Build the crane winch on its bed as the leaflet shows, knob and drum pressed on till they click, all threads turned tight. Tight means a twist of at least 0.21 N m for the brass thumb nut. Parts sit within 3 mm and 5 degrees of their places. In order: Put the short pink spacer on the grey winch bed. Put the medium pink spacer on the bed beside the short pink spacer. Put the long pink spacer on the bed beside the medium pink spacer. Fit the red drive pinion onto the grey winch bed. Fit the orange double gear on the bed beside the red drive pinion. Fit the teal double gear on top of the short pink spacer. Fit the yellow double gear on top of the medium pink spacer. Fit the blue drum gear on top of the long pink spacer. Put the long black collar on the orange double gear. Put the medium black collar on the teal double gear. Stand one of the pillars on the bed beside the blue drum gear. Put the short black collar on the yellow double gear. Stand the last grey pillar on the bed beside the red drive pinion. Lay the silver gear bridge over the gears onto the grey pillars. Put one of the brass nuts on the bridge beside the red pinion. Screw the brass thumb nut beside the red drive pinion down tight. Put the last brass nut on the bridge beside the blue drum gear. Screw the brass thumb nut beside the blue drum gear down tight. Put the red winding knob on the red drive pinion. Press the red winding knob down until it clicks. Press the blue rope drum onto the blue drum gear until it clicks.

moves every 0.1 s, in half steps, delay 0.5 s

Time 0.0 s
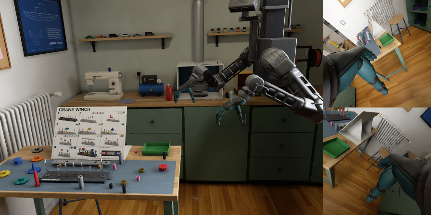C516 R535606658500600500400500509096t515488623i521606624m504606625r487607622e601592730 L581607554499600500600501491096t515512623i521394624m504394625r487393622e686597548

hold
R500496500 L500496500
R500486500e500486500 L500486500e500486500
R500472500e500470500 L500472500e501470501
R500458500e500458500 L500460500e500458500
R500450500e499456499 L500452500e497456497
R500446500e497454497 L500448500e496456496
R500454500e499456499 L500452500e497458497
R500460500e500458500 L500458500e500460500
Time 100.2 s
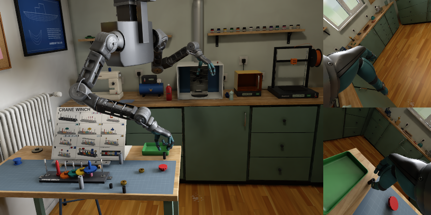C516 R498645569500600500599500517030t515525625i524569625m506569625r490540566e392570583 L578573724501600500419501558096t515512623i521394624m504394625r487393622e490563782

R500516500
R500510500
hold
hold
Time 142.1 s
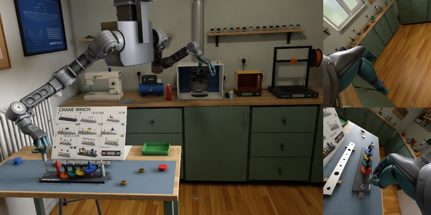C516 R354626532503600500590497457012t516534624i524561625m507560624r490543556e359555619 L578573724501600500419501558096t515512623i521394624m504394625r487393622e490563782

Ri498493498
hold
Rt501513496
Rt501514496i499491497
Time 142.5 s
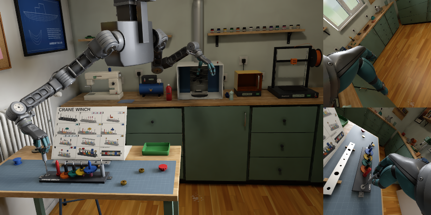C516 R354626532503600500590497457012t516534624i524561625m506560625r490543556e359555619 L578573724501600500419501558096t515512623i521394624m504394625r487393622e490563782

R501514501m500494498
R501536501
R500552500t500513496i498492497
R500556500t500512496m499495498
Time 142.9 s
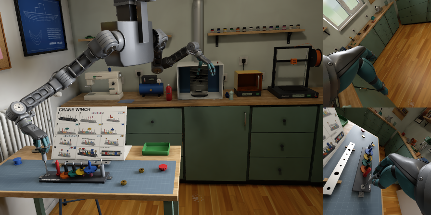C516 R354626532503600500590497457012t516534624i523562625m506559625r490543556e359555619 L578573724501600500419501558096t515512623i521394624m504394625r487393622e490563782

R500556500t500510497i499494498m499496498
R500554500
R500546500
R500530500
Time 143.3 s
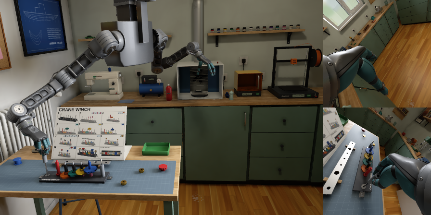C516 R354632532504600500590497457012t516534624i524561625m507559625r490543556e361557617 L578573724501600500419501558096t515512623i521394624m504394625r487393622e490563782

R500516500
hold
hold
hold
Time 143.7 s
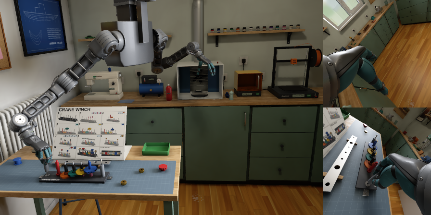C516 R354643532504600500590497457012t516534624i524561625m506559625r490543556e364561612 L578573724501600500419501558096t515512623i521394624m504394625r487393622e490563782

R499498499t500508498i499495499m500497499
R499496499t500503500i500498500m500499500
R500494500t500499500i500501500m500501500
R501490501t500497500i500503500m500503500
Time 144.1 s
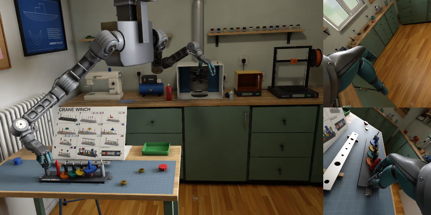C516 R354646532504600500590497457012t516534624i524561625m506559625r490543556e365561611 L578573724501600500419501558096t515512623i521394624m504394625r487393622e490563782

R500476500t500495500i500505500m500505500
R500458500501500501500t500483500i500517500m500517500r500498504
R500442500501500504500t500485500i500514500r500497506
R501436501r500498507
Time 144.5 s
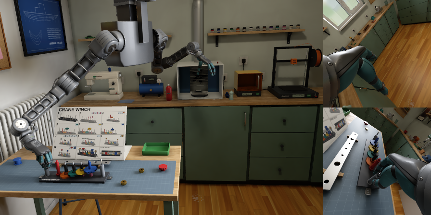C516 R354645532503600500590497457014t515532625i524562625m506560625r490543556e365561611 L578573724501600500419501558096t515512623i521394624m504394625r487393622e490563782

R501442501500500503500r500500506
R500456500r500500504e483480518
R500478500m501500500
R500492500500500500500r500500501
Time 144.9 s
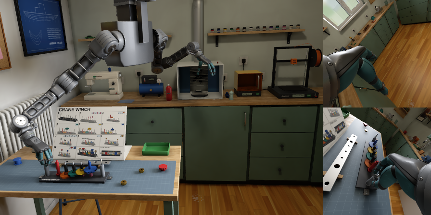C516 R354637532502600500590499457042t515519625i524576626m506575625r490541559e362558615 L578573724501600500419501558096t515512623i521394624m504394625r487393622e490563782

hold
hold
B498499500
B491495499
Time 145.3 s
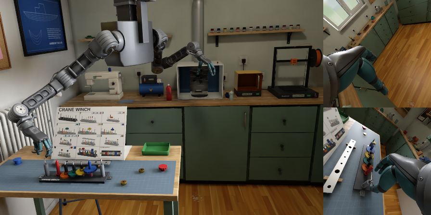C516 R354627533500600500590500457048t515515624i524579625m506578625r490540565e359555619 L578573724501600500419501558096t515512623i521394624m504394625r487393622e490563782

B479488499
B468482498
B464480498
R497500500 B471483499
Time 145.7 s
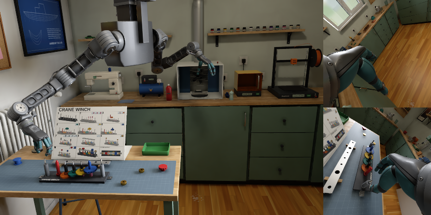C516 R354627533500600500590500457048t515515624i524579625m507578625r490540566e358555620 L578573724501600500419501558096t515512623i521394624m504394625r487393622e490563782

B485491500
hold
hold
hold
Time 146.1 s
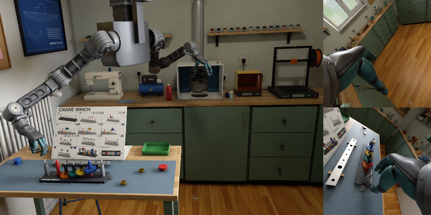C516 R339627535500600500590500456048t515515624i524579625m507578625r490540566e345555622 L565573725500600500419500558096t515512623i521394624m504394625r487393622e477563783

hold
hold
hold
R500490500500490500500
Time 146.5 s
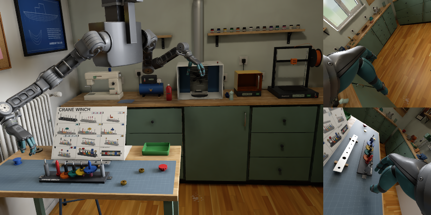C516 R335627535500600500590500456048t515515624i524579625m507578625r490540566e340555622 L561573725501600500419501558096t515512623i521394624m504394625r487393622e472563783

R503480500500478500500
R517480507500470500500
R530488516500464500500
R540500521500462500500
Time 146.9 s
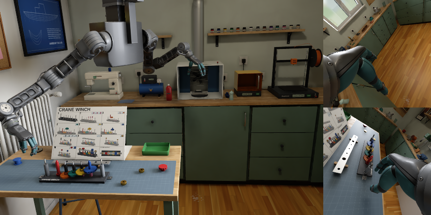C516 R336627535500600500590500456048t515515624i524579625m507578625r490540566e341555622 L561573725501600500419501558096t515512623i521394624m504394625r487393622e473563783

R543506521500462500500
R546510521501462499500
R546512521503462500500
R546512521500462500500
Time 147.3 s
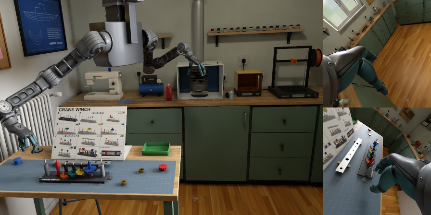C516 R338624536500600500596500472048t515515624i524579625m507578625r490540566e339553620 L561573725501600500419501558096t515512623i521394624m504394625r487393622e473563783

R546512521500462500500
R544516522501462499500
R541518519500462500500
R541520519500462500500
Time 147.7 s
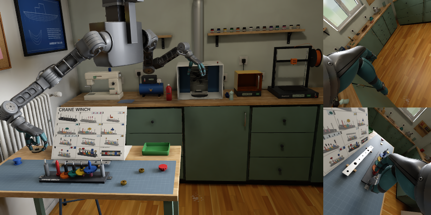C516 R348626541500600500600500504048t515515624i524579625m507578625r490540566e339553619 L561573725501600500419501558096t515512623i521394624m504394625r487393622e473563783

R540524521501462499500
R539526519501462499500
R539526519500462500500
R539526519500462500500
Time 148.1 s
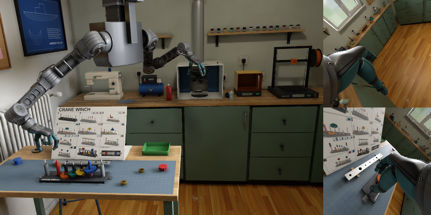C516 R358629546500600500595500532048t515515624i524579625m507578625r490540566e340553617 L561573725501600500419501558096t515512623i521394624m504394625r487393622e473563783

R540526518500462500500
R539526516500462500500
R539526519500462500500
R539526519500462500500
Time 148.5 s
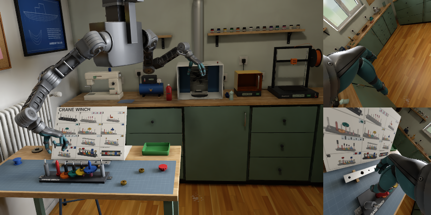C516 R366634550500600500582500558048t515515624i524579625m507578625r490540566e341554614 L561573725501600500419501558096t515512623i521394624m504394625r487393622e473563784

R539526519500462500500
R537526518500462500500
R537528518501464501500
R533524516501464501500
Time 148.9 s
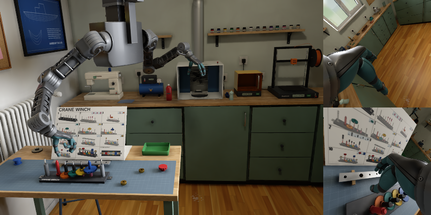C516 R374639553500600500565500576048t515515624i524579625m507578625r490540566e343555609 L561573725501600500419501558096t515512623i521394624m504394625r487393622e473563784

R528520513500464500500
R515516508500468500500
R507514505501474499500
R503508500501484499500
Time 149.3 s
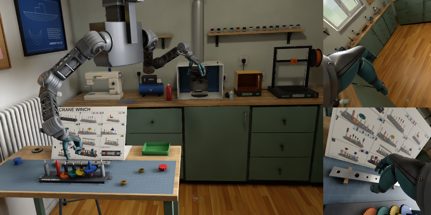C516 R383646558500600500538500593048t515515624i524579625m507578625r490540566e345556604 L561573725501600500419501558096t515512623i521394624m504394625r487393622e473563784

hold
hold
hold
hold
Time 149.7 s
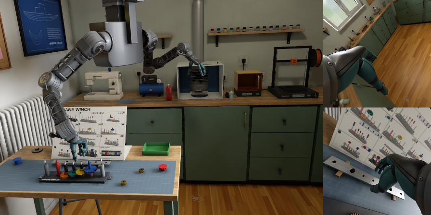C516 R387650560500600500514500599048t515515624i524579625m507578625r490540566e348557599 L561573725501600500419501558096t515512623i521394624m504394625r487393622e473563784

R503500500
hold
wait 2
R500514500496500498500
R500528500493500498500
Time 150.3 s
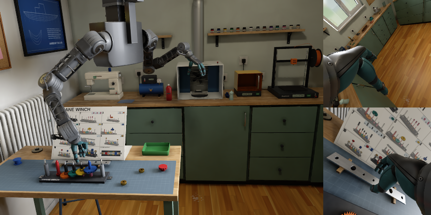C516 R387650560500600500512500599048t515515624i524579625m507578625r490540566e348557598 L561573725501600500419501558096t515512623i521394624m504394625r487393622e473563783

R501528501
R501522499497500500500
R499512499
hold
